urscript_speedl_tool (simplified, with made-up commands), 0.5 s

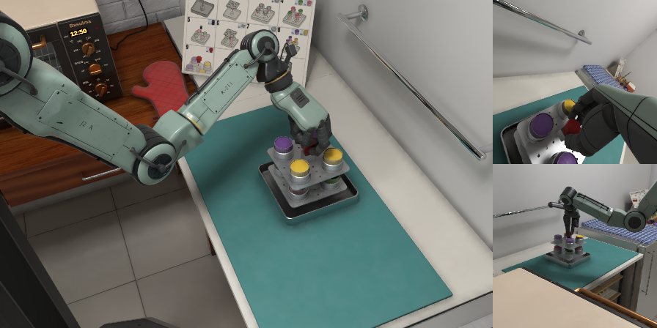R 96 889 918, 0 100 1, 75 0 -66, 28, tips 18 32 149, 31 79 150, 8 78 150, -14 52 68. Camera 1866, -4 72 69, 100 6 0

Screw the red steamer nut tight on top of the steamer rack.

speedl(in_tool([0.000, 0.000, -0.001, -0.01, 0.00, 0.35]), a=5)
rq_move(189)
set_thumb([-0.005, -0.022, 0.004])
set_index([-0.001, 0.010, 0.002])
set_middle([0.000, 0.007, 0.003])
set_ring([0.000, -0.002, 0.002])
